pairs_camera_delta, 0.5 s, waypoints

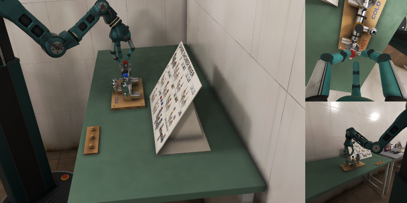R -144 -210 1429, 5 86 52, -99 -4 16, 31, tips 0 -24 152, 21 12 152, -20 12 152. Base. Camera 1544, -5 -86 -50

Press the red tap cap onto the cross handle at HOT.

position x=-73 y=+4 z=-44 rotation rx=-0.1 ry=-0.1 rz=+0.1 grip=+1 thumb thumb_x=+0 thumb_y=+0 thumb_z=+0 index index_x=+0 index_y=-1 index_z=+0 middle middle_x=+0 middle_y=+0 middle_z=+0 | base forward=+0 left=+0 turn_left=+0.0
